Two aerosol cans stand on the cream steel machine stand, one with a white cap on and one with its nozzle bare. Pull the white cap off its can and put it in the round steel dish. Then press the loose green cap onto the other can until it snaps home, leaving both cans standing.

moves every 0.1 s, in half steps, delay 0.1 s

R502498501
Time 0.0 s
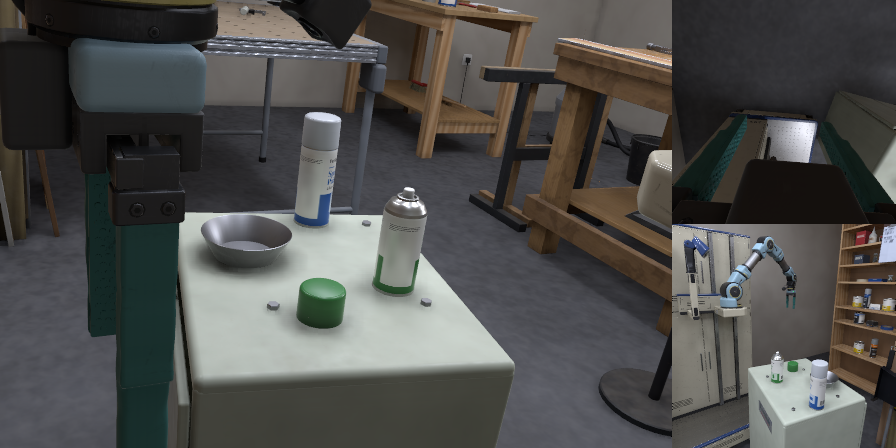C522 R482547312501600500458500591080e540432359

R501498512500502500500
R504500530499506502500
R505500557501510503500
R509500581501514503500
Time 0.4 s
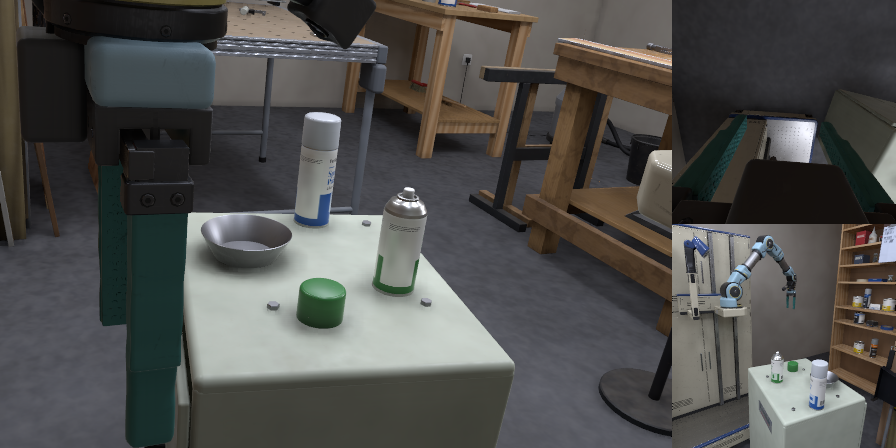C522 R483548316500600500461500592080e541431361

R510502599502516505500
R512502609502518505500
R513502611502520505500
R512502613502520505500
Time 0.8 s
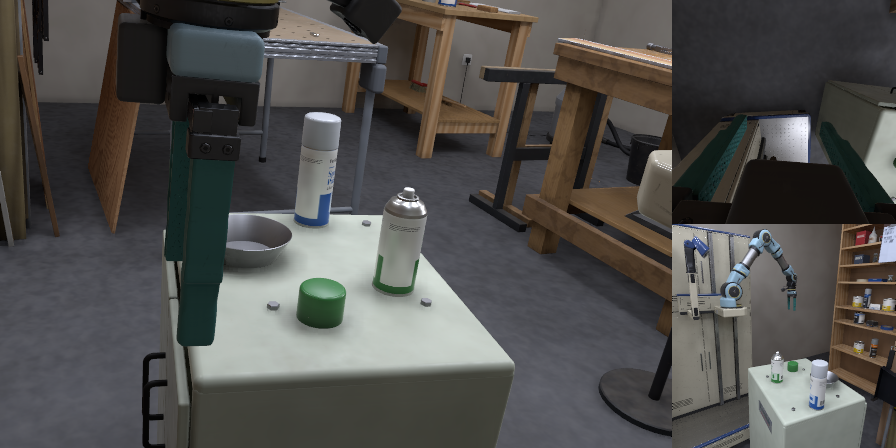C522 R485548338497600502473497596080e546425369

R511502611502520505500
R511502611503520503500
R513502611503520503500
R512502613502520505500
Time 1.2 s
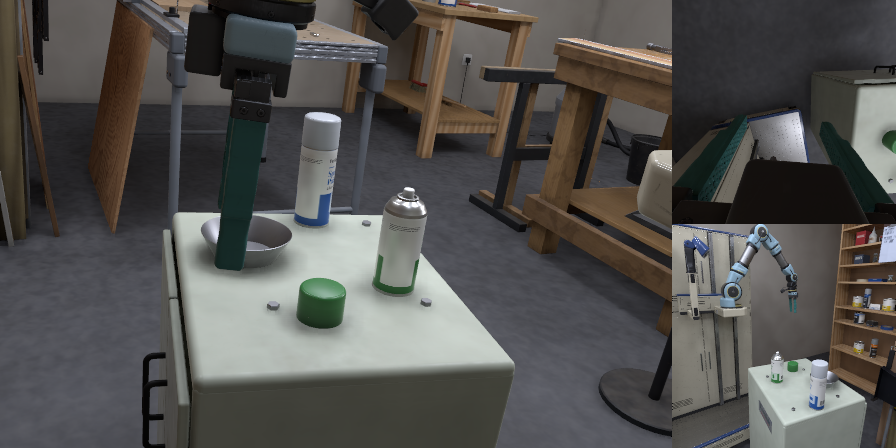C522 R488549362494600504488495599080e551420377

R510502612502520505500
R511502611502520505500
R511502611502518505500
R513500611502518505500
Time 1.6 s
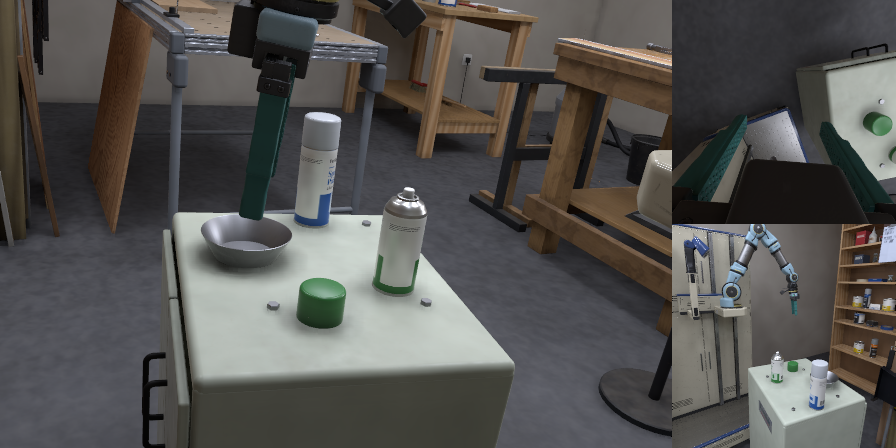C522 R490550386490599506503494600080e555418385

R512502613503520503500
R511502611502520505500
R513502611502520505500
R513500611502520505500
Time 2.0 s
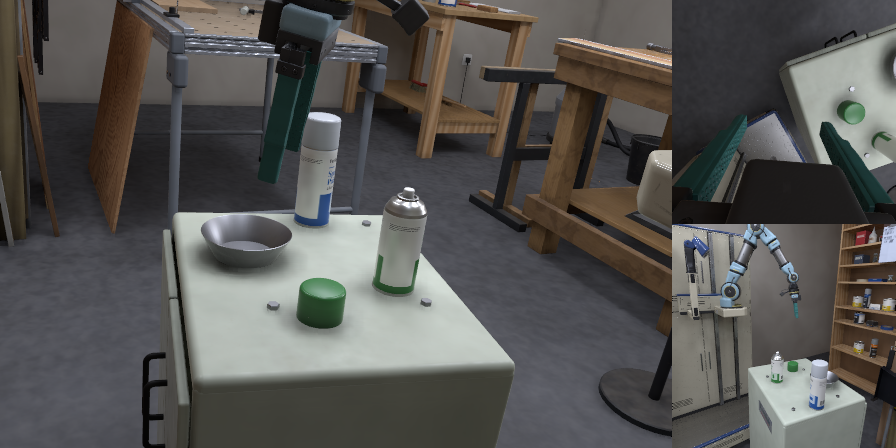C522 R493550410488599508518494598080e557417393

R512502613503520503500
R512502613504520506500
R513502611504520506500
R513502611502518505500
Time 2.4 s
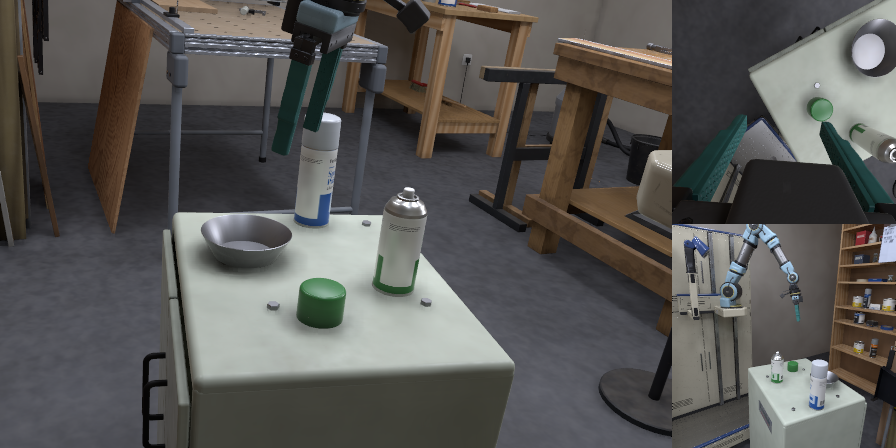C522 R495551434485598512532493594080e557418401

R511502611502518505500
R513500611502520505500
R513500611503520503500
R513500611503520503500
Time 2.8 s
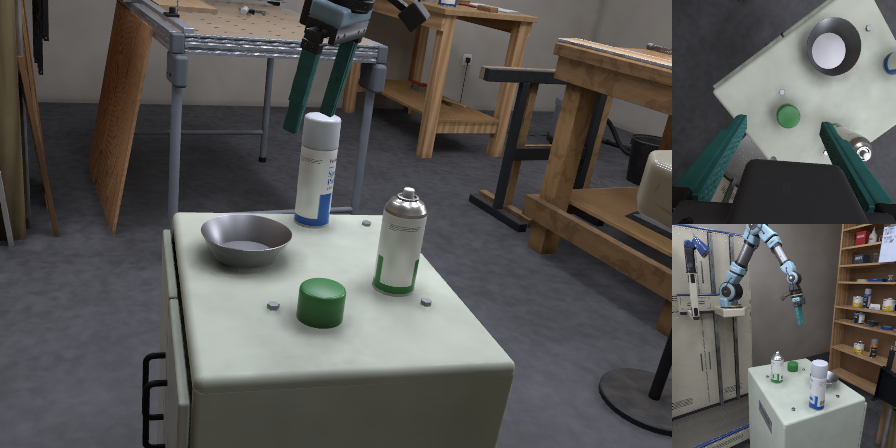C522 R498551458484598515546494589080e556420412

R511502611502520505500
R513502611504520506500
R513502611504520506500
R513500611502520505500
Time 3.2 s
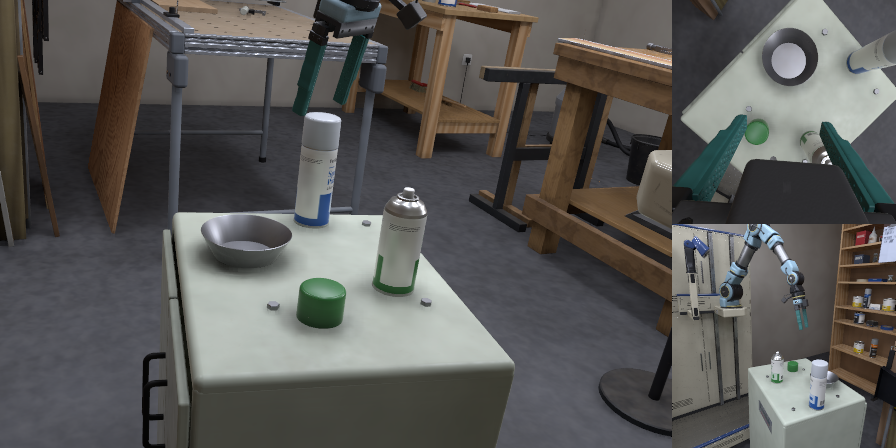C522 R501552482483597519559494581080e554424423

R513500611502518505500
R514500610502518505500
R513500611504520506500
R513502611504520506500
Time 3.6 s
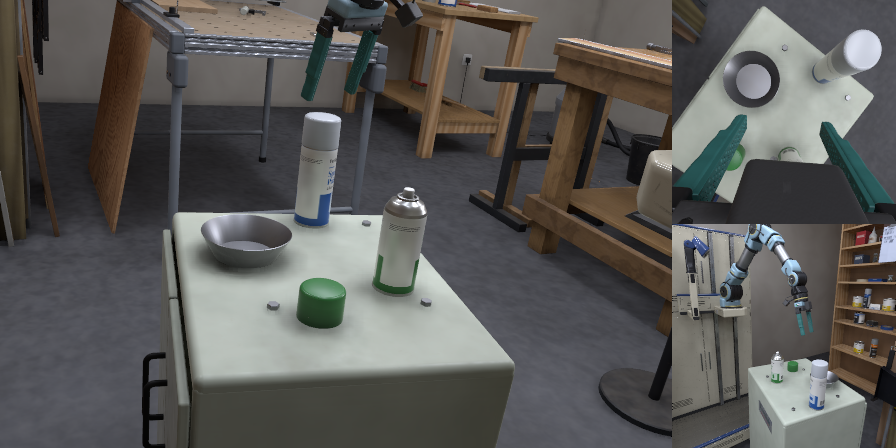C522 R504553507482596522570496571080e554430435

R512502609502520505500
R513500611502520505500
R513504607504520506500
R512510598504520506500
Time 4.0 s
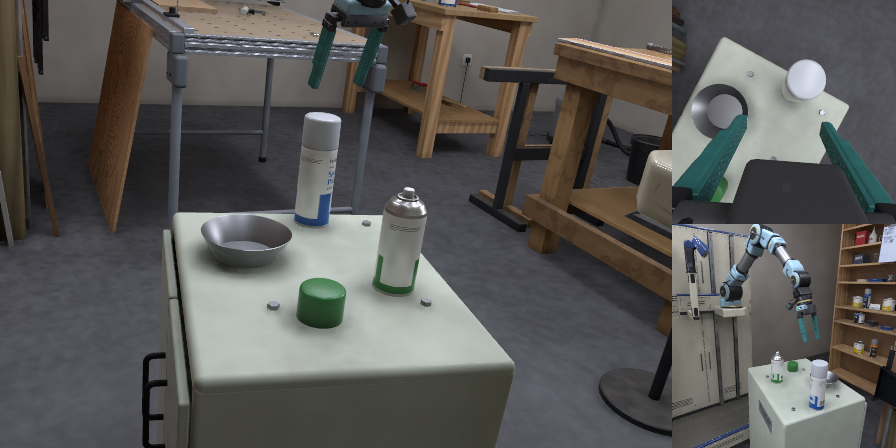C522 R506554531483595526580498560080e553439447

R509522572502516505500
R503532537503512503500
R501526512
R499510502502502501500
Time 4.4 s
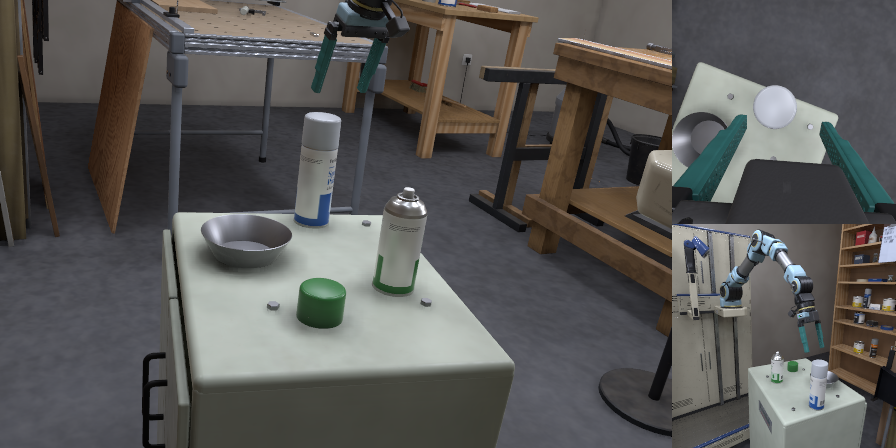C522 R507559543483594529586500551080e551448456

R503500499
hold
hold
hold
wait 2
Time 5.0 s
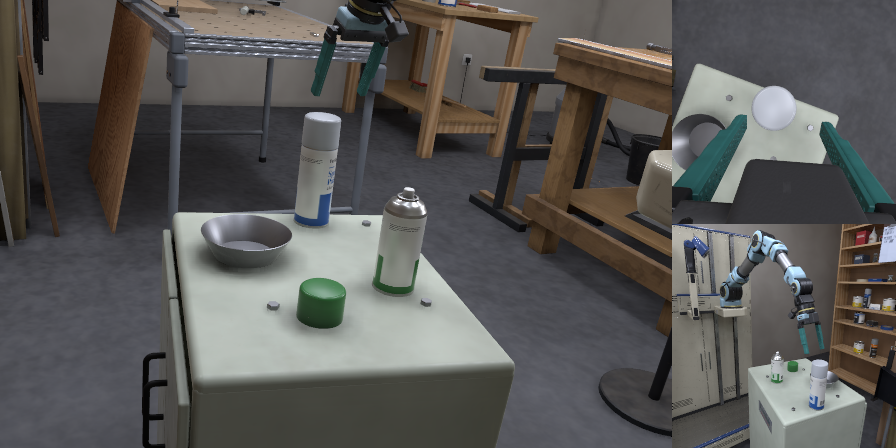C522 R508560544483594530586500551080e551449457

R501496498
hold
R501498498
hold
R501502498
R496512498500498500500
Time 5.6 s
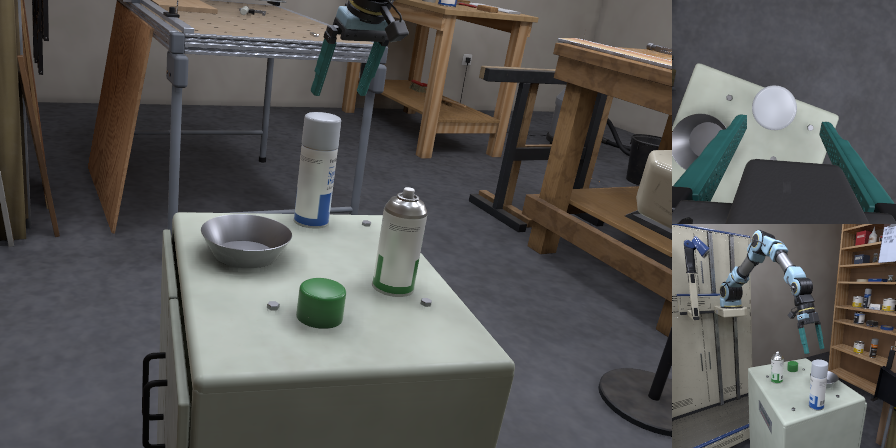C522 R508560543483594530586500551080e551449456

R490526498500496500500
R486542498500492500500
R485550500500492500500
R487554505500494500500
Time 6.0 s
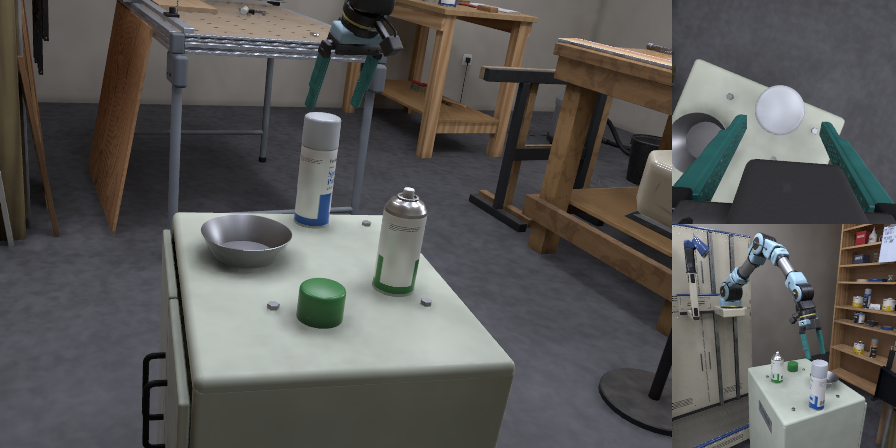C522 R505567543482594529584500554080e550452459

R486552511
R489552515
R489548515
R492538512
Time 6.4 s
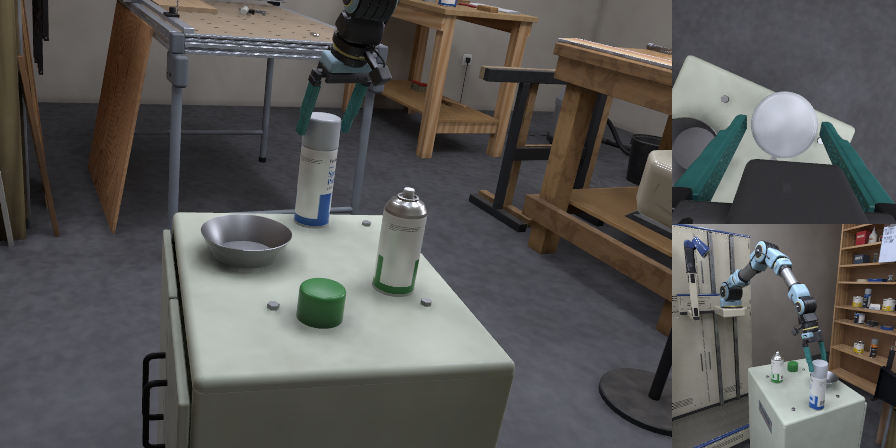C522 R503579546481594528583500556080e547461464

R494528508
R498514504
hold
hold
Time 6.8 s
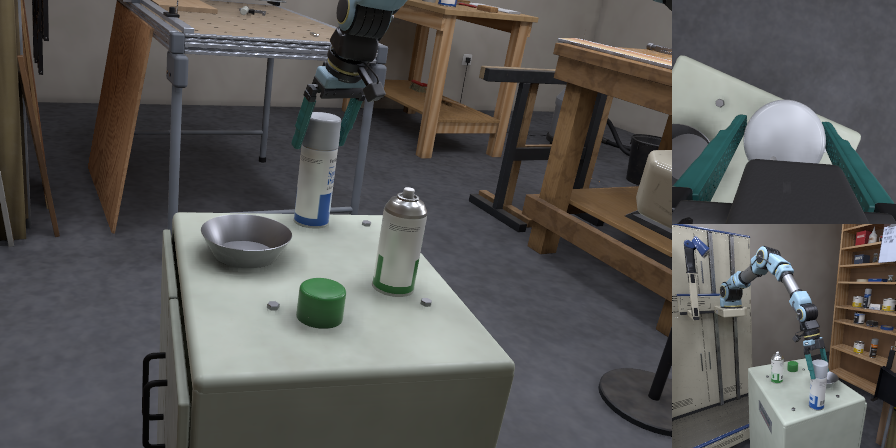C522 R502585547481594528583500556080e546467466

hold
R500498500500500500493
hold
hold
R501498498500500500493
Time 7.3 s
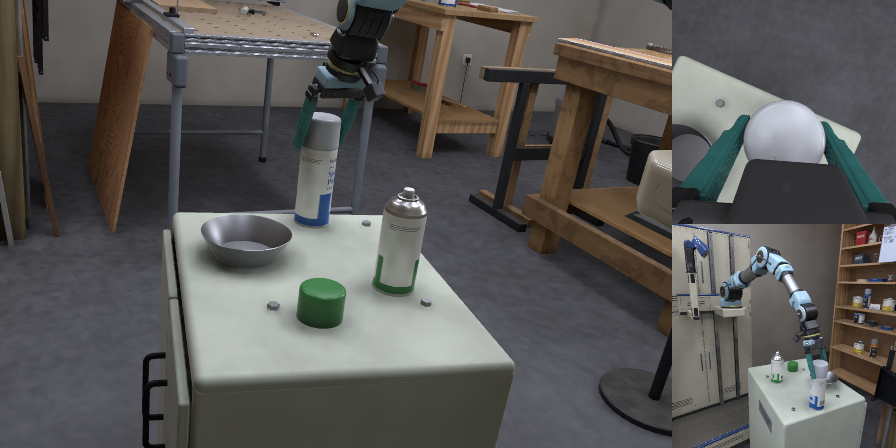C522 R501585547481594528583500556073e546467466

hold
R501498498500500500493
hold
hold
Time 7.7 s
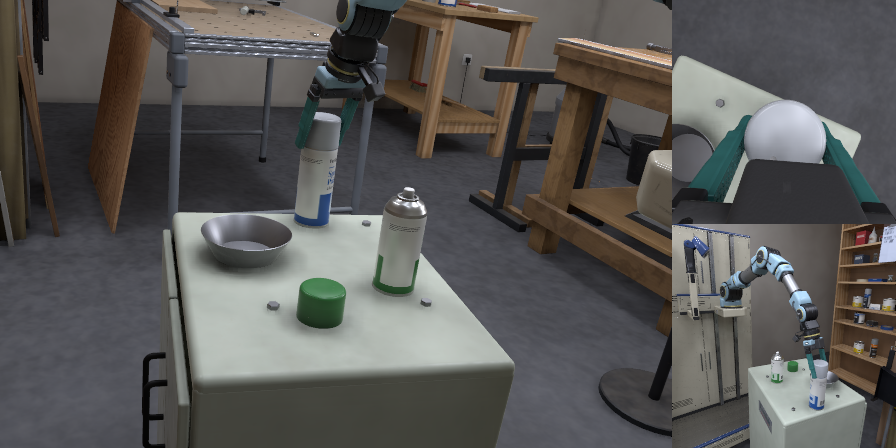C522 R501585547481594528583500556065e546467466

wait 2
R500500500498500504500
R500504500498500505500
R501508498493500510500
R502510496489500515500
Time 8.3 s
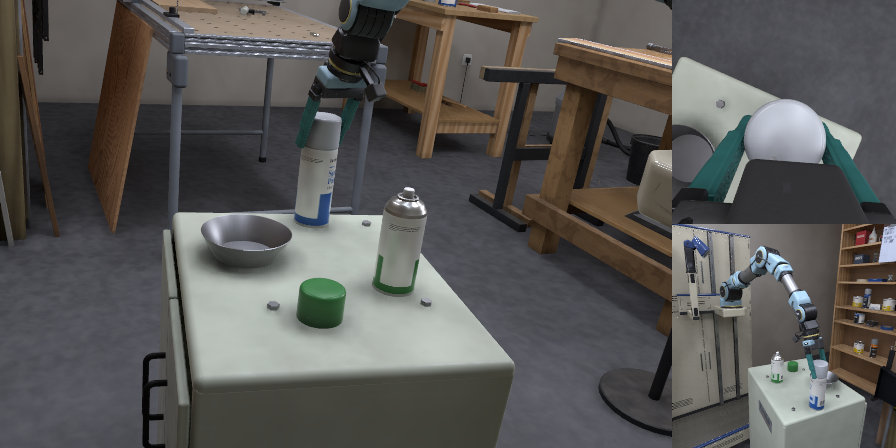C522 R502585547480594528583502556065e547467467

R501510498488500517500
R499510497488500517500
R498508495490500513504
R498508495
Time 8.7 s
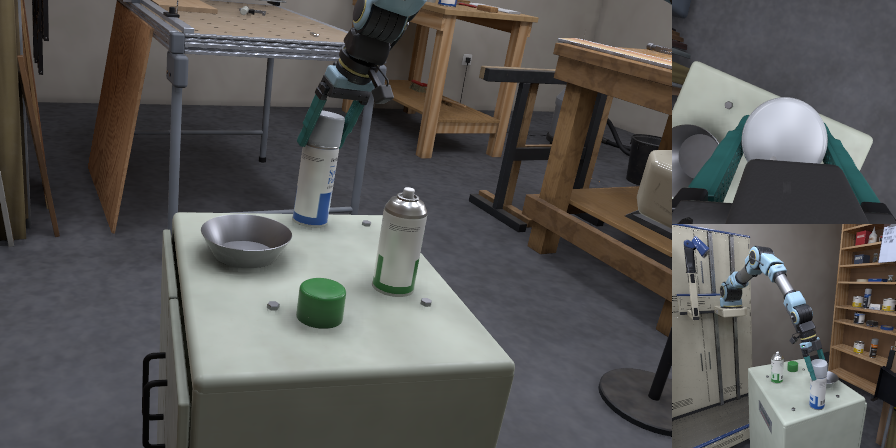C522 R502585548471593523583512555066e554468472

hold
hold
hold
hold
R493504492502500496500
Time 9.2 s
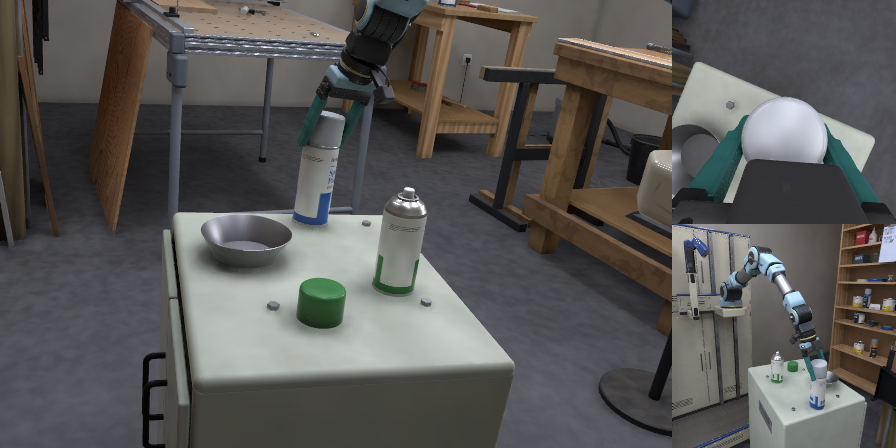C522 R502585548471593522583513555066e556468472

R487502490506500492500
R490500493505500494500
R496498498501500498510
R502498501500500500508
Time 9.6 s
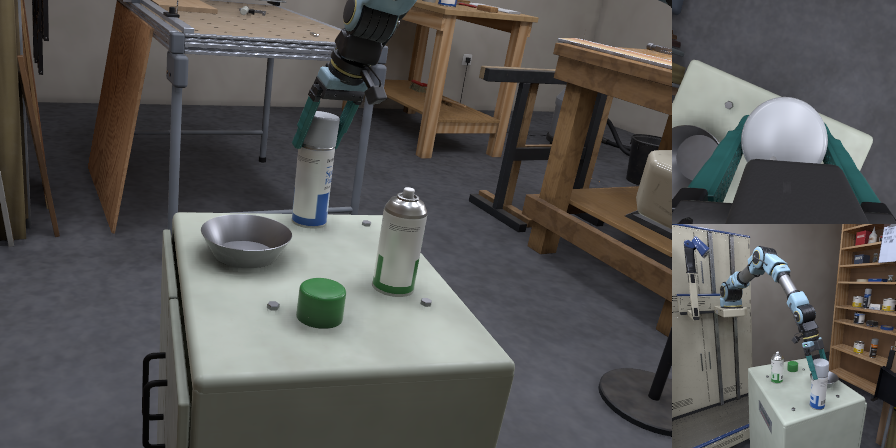C522 R500585547475594525583508555067e550468469

hold
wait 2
R501498498
hold
hold
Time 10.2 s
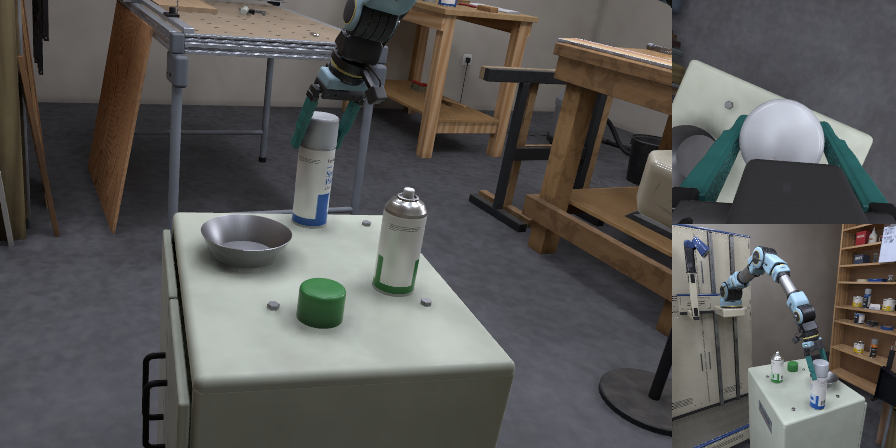C522 R500585547475594525583507555074e550468469

R500484500503500493500
R499472502508500488500
R496476500507500490500
hold
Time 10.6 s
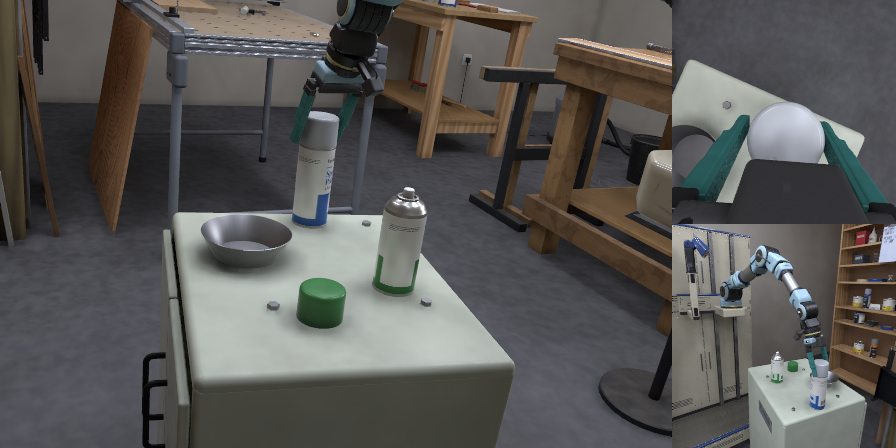C522 R500582547480594528583501556074e547466466

hold
R500498500
R500498500500500500493
hold
hold
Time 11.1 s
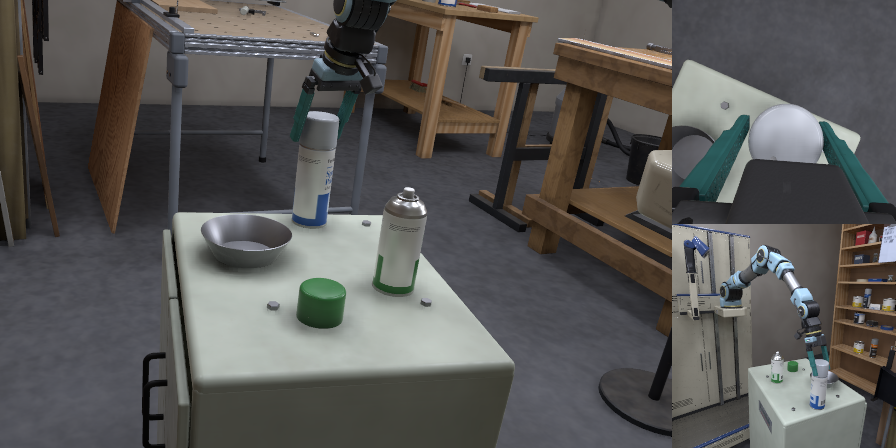C522 R500582547481594528583500555069e545466465

R501498498500500500493
hold
hold
hold
R501498498500500500493
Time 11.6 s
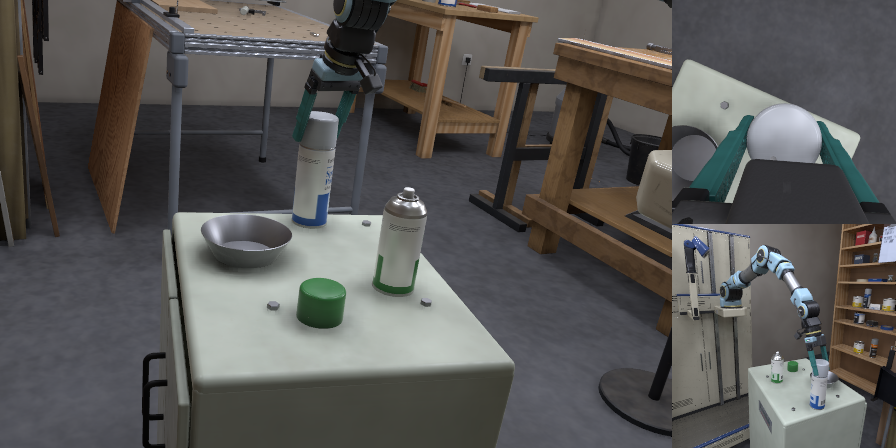C522 R500582547481594528583500555064e545466465

R501498498500500500504
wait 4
R500490500
R501480498
R501464498
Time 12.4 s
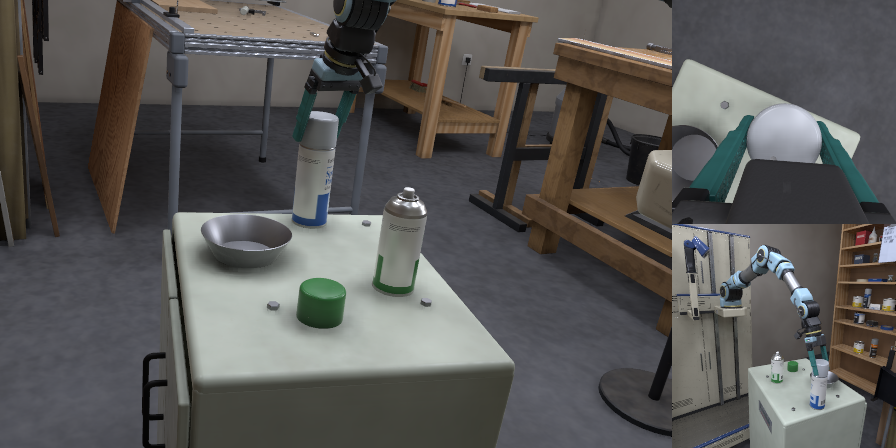C522 R500581547481594528583500555064e545466465

R503454499
R502444501
R503446499
R500464500
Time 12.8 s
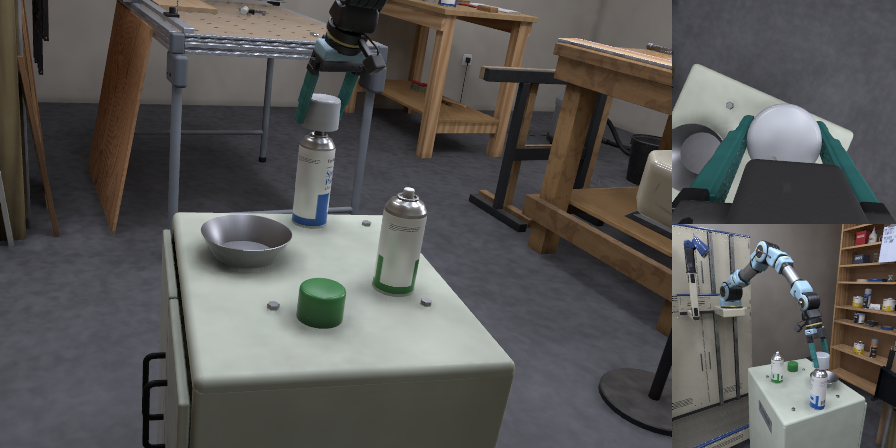C522 R500572547481594528583500555064e547460463

R501488498
hold
hold
R501480498500500500508
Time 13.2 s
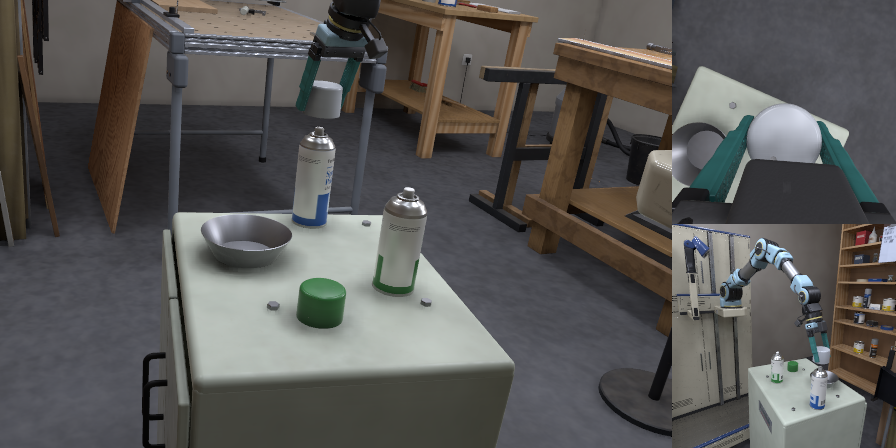C522 R500568547481594528583500555064e547458461

R496466489
R484478462
R473508435
R465536423
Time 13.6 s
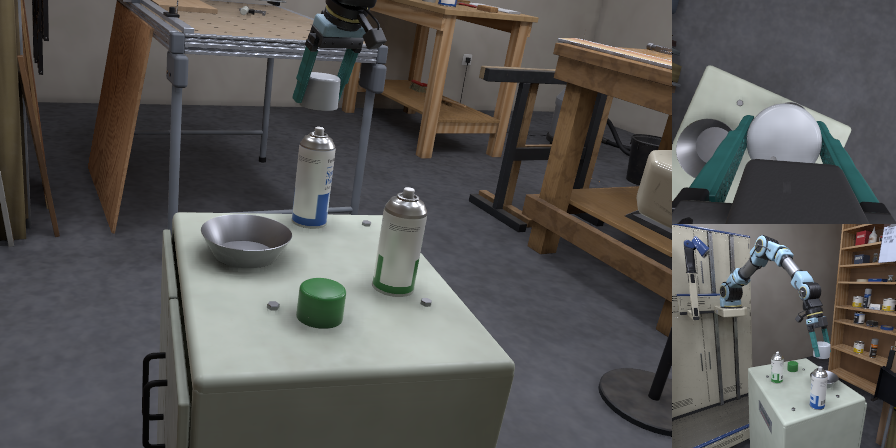C522 R497564542481594528583500556064e547455458

R465556418
R463564417
R463566417499500502500
R464566420
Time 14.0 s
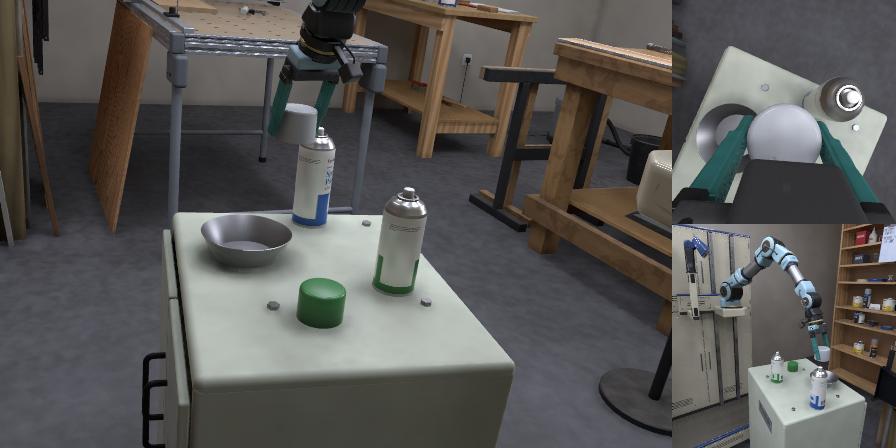C522 R489576524481594528583500555064e539454451

R465564418
R464562420
R467556428
R475542445
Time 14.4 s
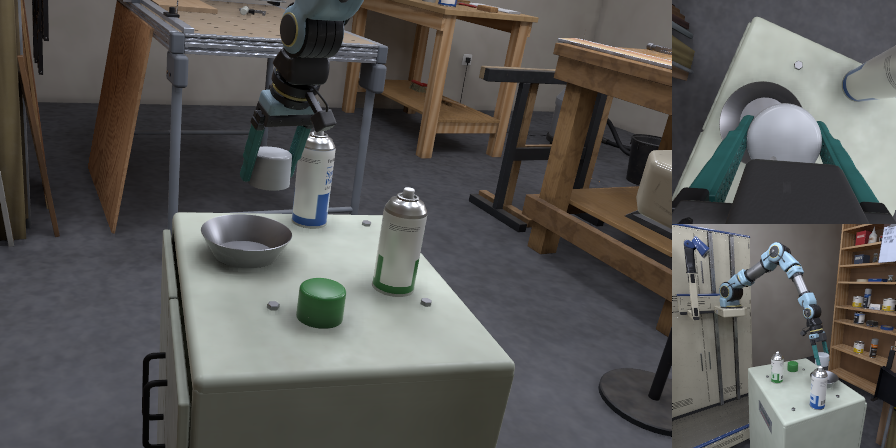C522 R482591507481594528583500555064e529459445

R484528462
R493514481
R499504493
hold
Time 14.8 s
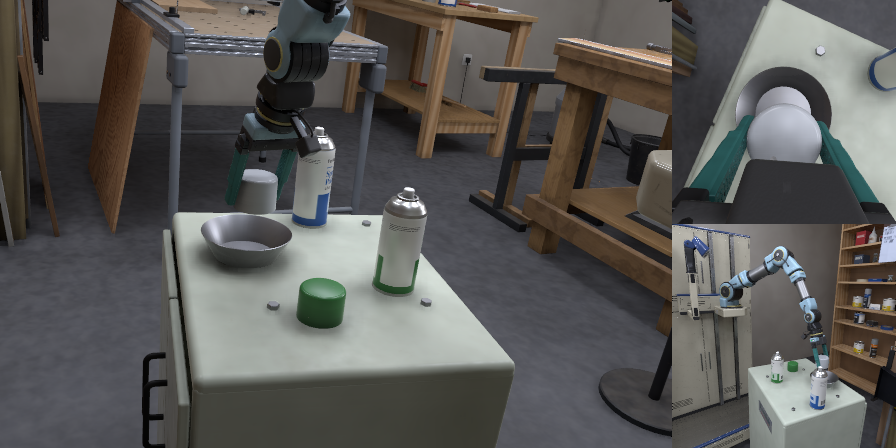C522 R479596500481594528583500555064e524462441

hold
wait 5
R499512508
R496528514
R493550516
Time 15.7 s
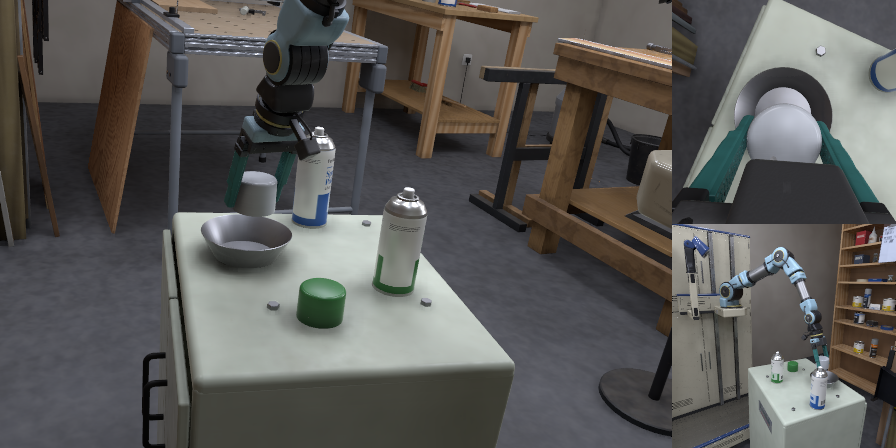C522 R478598501481594528583500555064e523463441

R490564517
R494566513
R497558507
R499544502
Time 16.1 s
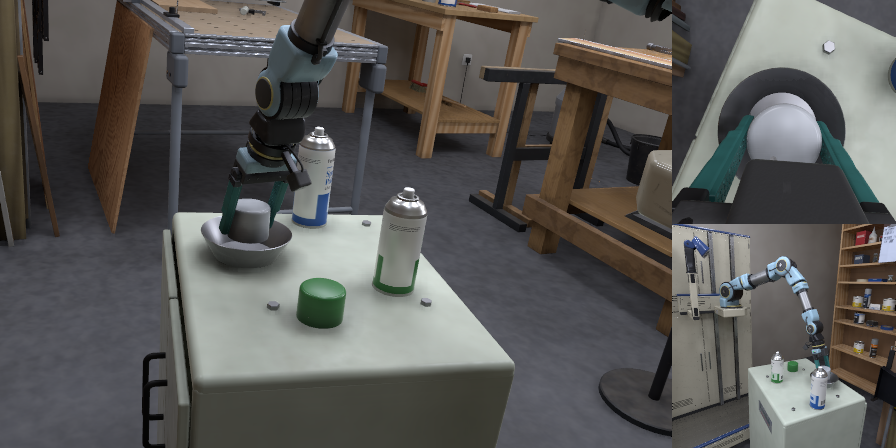C522 R477612504481594528583500555064e520475446

R500528500502500501510
R502512501502500501508
hold
R501498498
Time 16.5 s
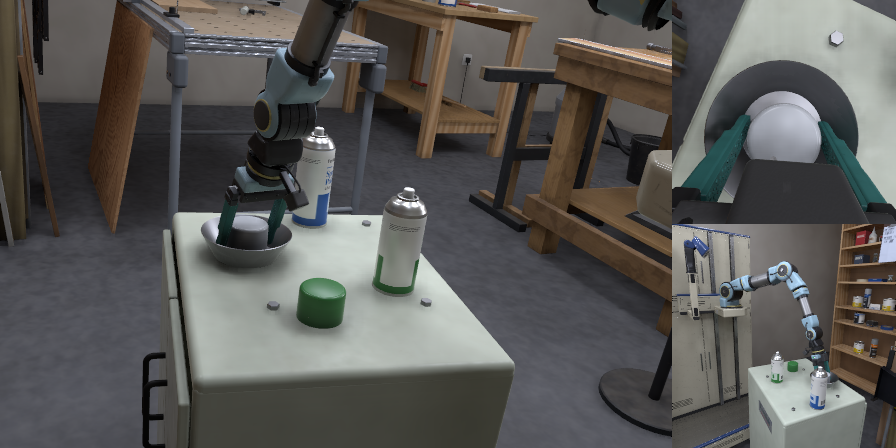C522 R477617505481594529583500555072e519481448

hold
hold
hold
R502480501
R502458501
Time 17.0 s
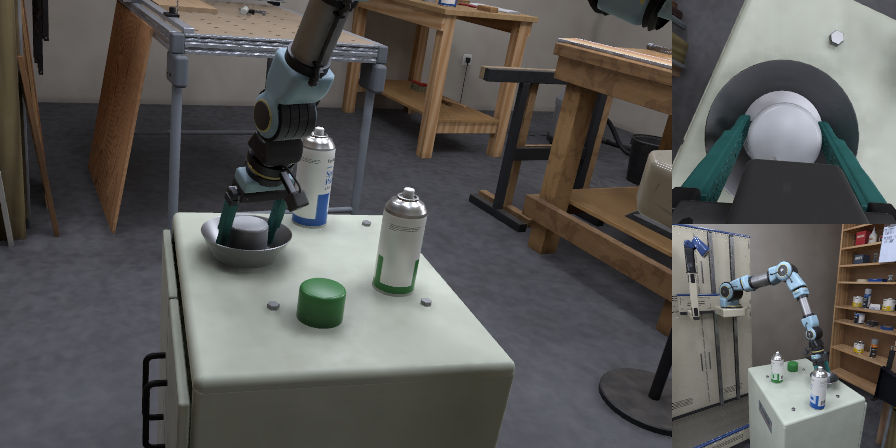C522 R477617504481594529583500555072e519481448

R501428498
R504410491
R522412471
R541432444498502499503
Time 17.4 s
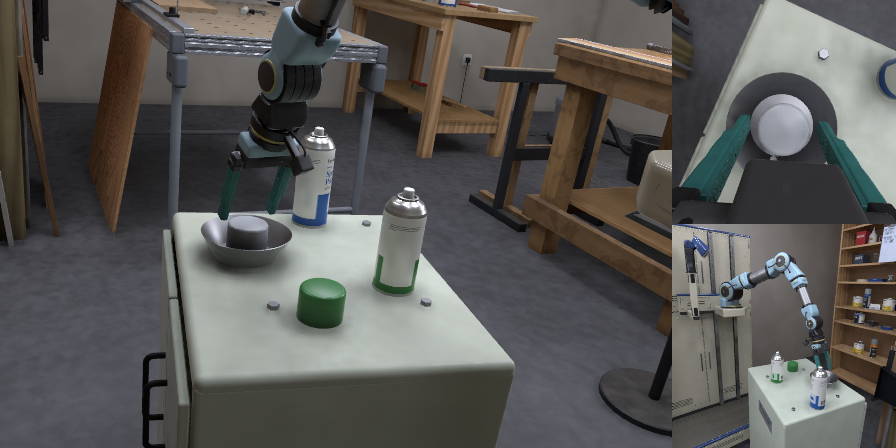C522 R477601503481594529583500555072e522470444

R553466423
R560494413
R564506408
R564508408500502500503
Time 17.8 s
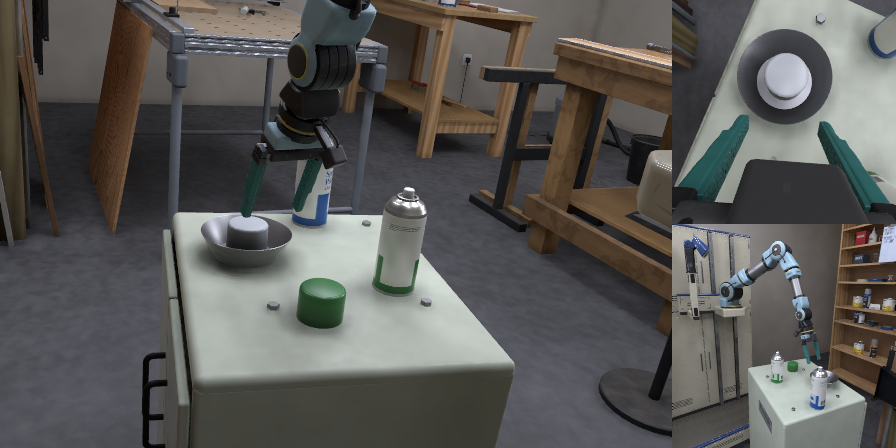C522 R489595486481594529584500555075e526455437

R564510408
R564510408
R562510412
R554512419
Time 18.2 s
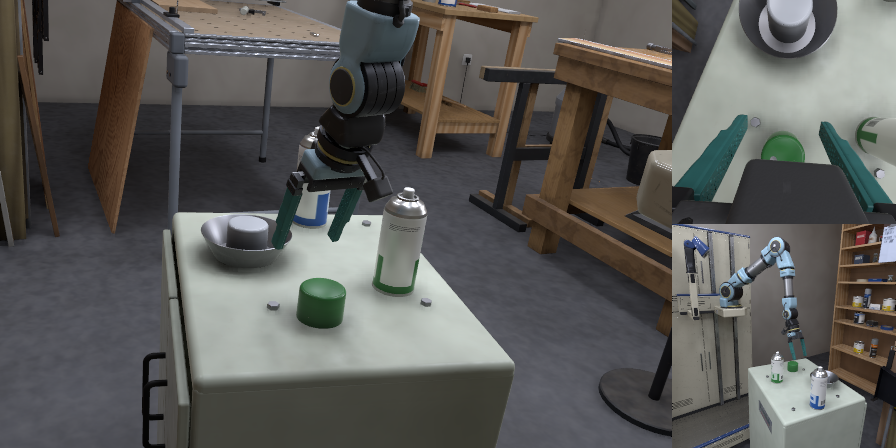C522 R502597466481594529584500554078e528449432

R538520445500502500500
R520526472
R509518489
R502506496
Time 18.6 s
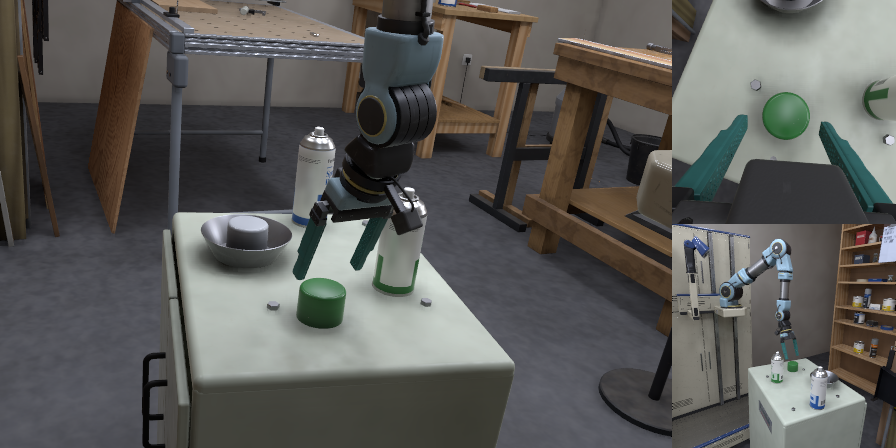C522 R509602456481594529585500553078e526451431

hold
hold
R500510504
R501522507
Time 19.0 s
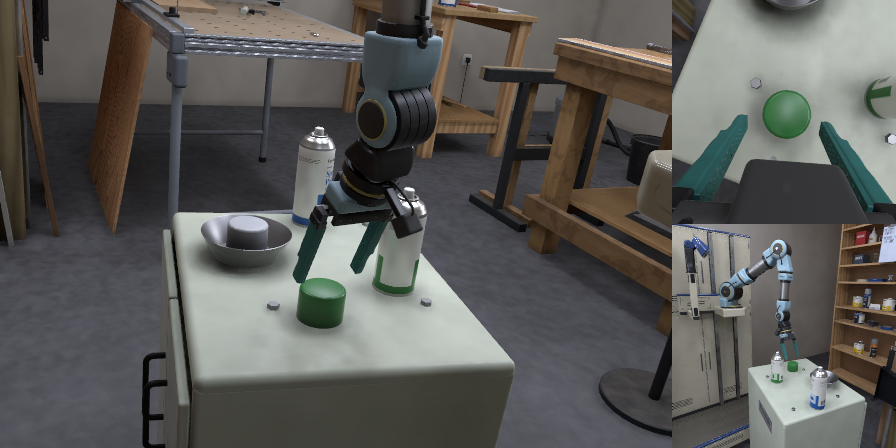C522 R509602456481594529585500553078e525452431

R499534511
R498542514
R495546515
R493544515
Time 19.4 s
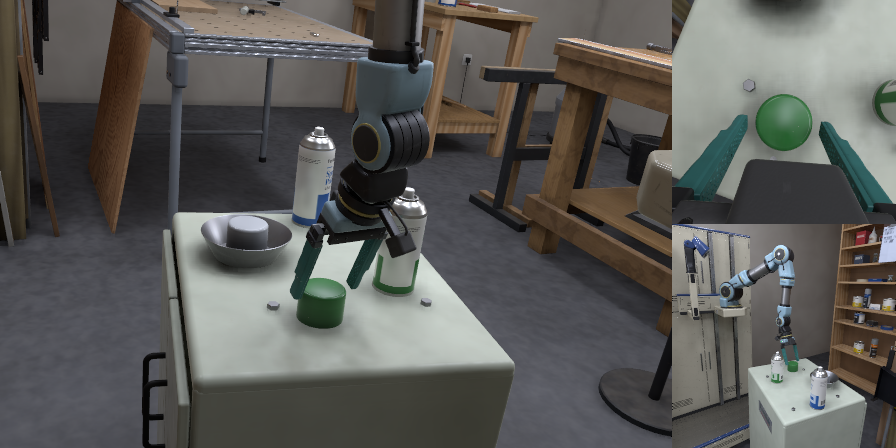C522 R509611459481594529585500553078e522459435

R492536512500500500500
R494526508
R498512504
R499502502
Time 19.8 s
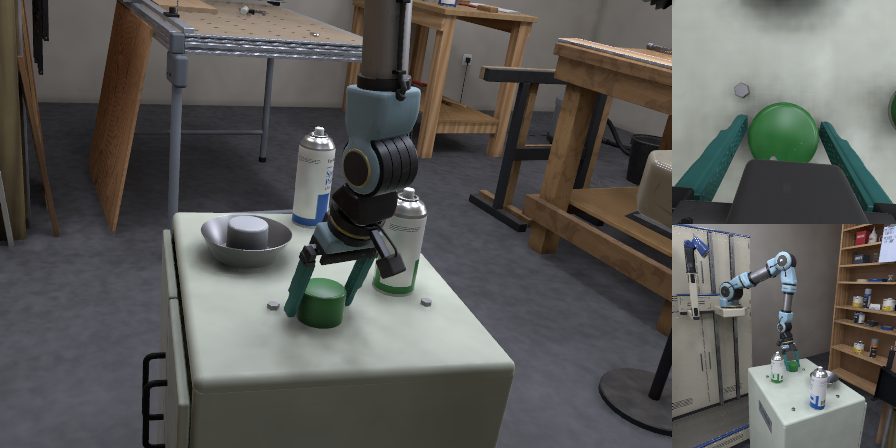C522 R508618461482594529585500553078e520467439

hold
R500498500500500500460
R500498500500500500460
R500498500500500500460
R502500501500500500460
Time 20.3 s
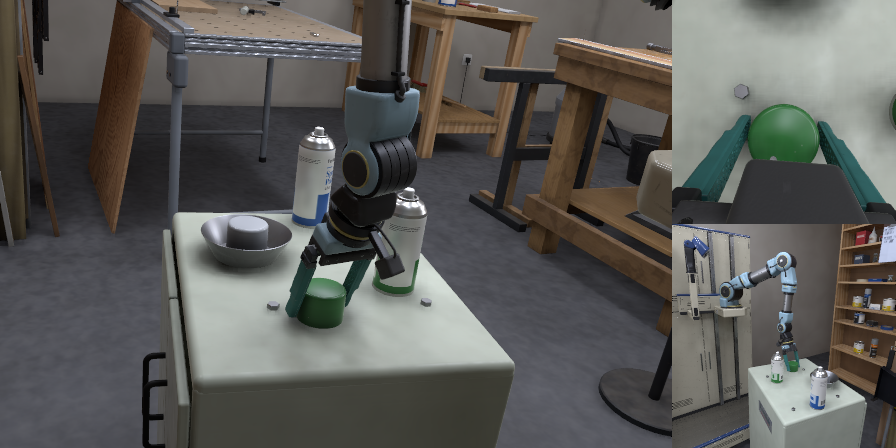C522 R507618461482594529585500553067e519467439

R502500501500500500490
R503500499500500500490
R501500498500500500490
hold
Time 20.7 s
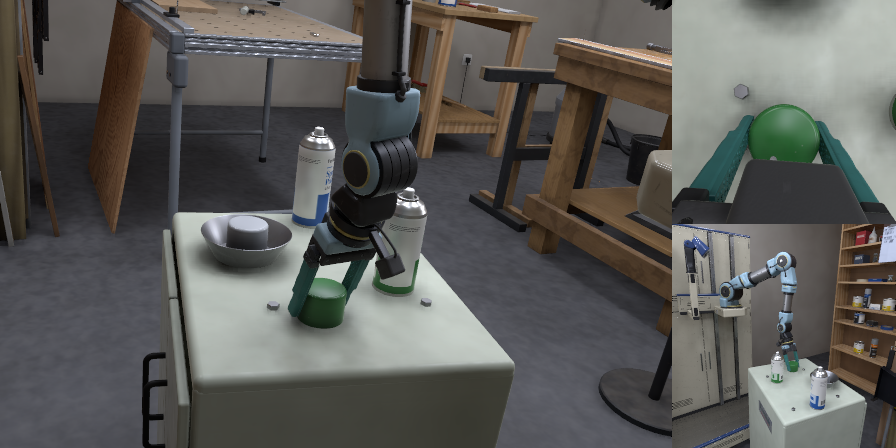C522 R507618461481594529585500553064e520467440

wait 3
R500482500
R502460501
R503432503
R507412503
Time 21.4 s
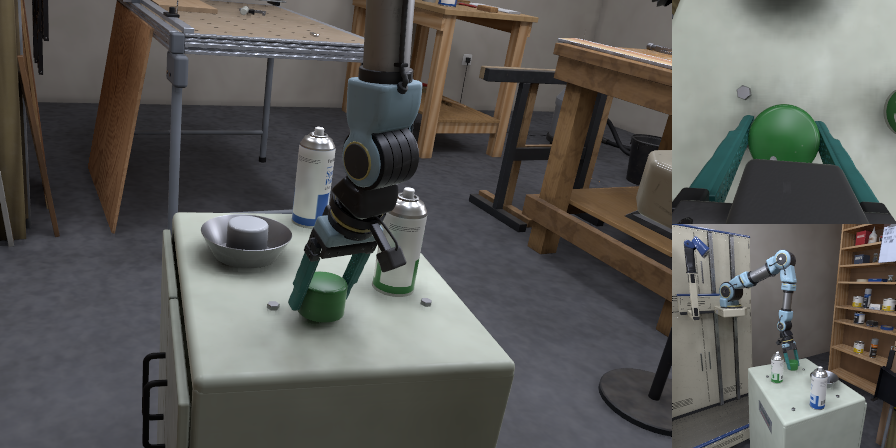C522 R507614461481594529585500553064e521464438

R511400509
R519396515
R528398526
R537404534
